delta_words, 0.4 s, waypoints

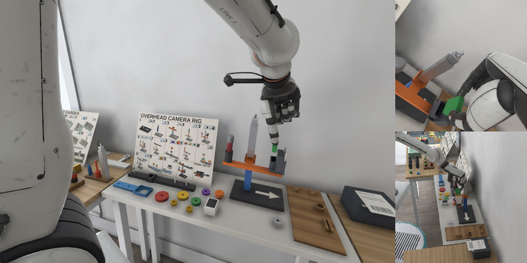R 253 191 540, 21 97 -6, 40 -3 92, 16, tips 22 40 176, 22 91 178, 9 64 89, -14 61 79, -31 60 72. Camera 481, 0 31 95, 100 -1 0

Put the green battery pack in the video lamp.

R down 6 away 1 tipaway 0 close 15t502514497i502486496m500500500r500500500l501500500
